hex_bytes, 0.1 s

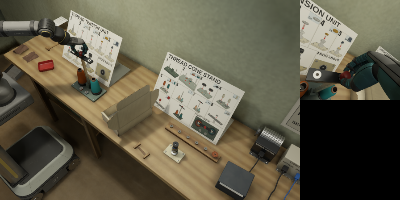R -345 840 983, 0 100 4, 94 -1 35, 12, tips 13 27 104, 20 53 105, 5 51 105. Base. Camera 1108, 0 78 63, 100 0 0

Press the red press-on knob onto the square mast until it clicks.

802805810800800800FFF800800800800800800800800800800800800
